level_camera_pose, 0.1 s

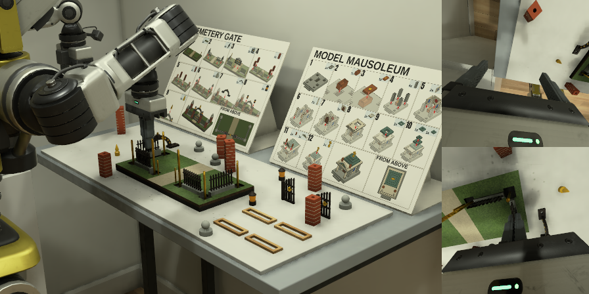R -193 553 1613, 0 100 0, -63 -1 78, 2. L -390 467 1804, 0 100 0, 63 0 -78, 110. Base. Camera 618, -1 33 94, 100 3 0
R452638653500600500437499578002 L403617701500600500563500422110 B500500500

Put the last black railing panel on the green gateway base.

R452640653500600501437499578000
